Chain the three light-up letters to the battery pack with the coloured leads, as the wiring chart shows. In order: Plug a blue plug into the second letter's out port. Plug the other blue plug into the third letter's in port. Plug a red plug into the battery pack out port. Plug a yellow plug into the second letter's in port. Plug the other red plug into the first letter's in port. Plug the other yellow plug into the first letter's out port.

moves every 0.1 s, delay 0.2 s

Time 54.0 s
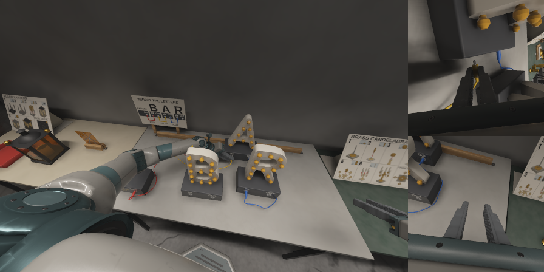C545 R644632298505570571600498495033e649574166 L544684381578563501563423490012e421623336

L499504513
L500501514
L500500514
L501497516
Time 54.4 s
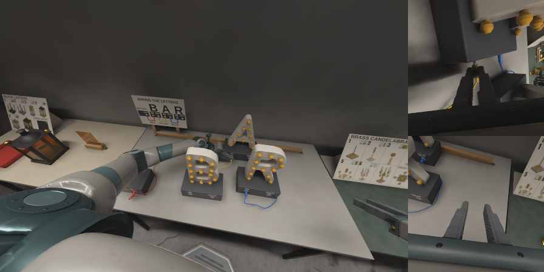C545 R644632298505571571600498495033e649574166 L544685384578563503563423490012e422624335

hold
hold
L499497505
L498497498
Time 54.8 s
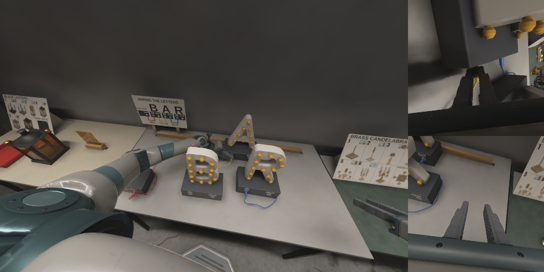C545 R644632298505570571600498495033e650574167 L545686386578563502563423490012e425623337

hold
hold
L498497500
L499497502
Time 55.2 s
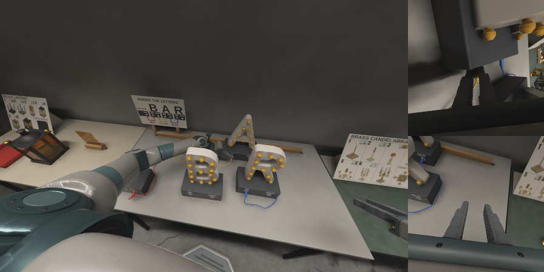C545 R644632298505571571600498495033e649574166 L544686386578563504563423490012e424623336

hold
hold
hold
hold
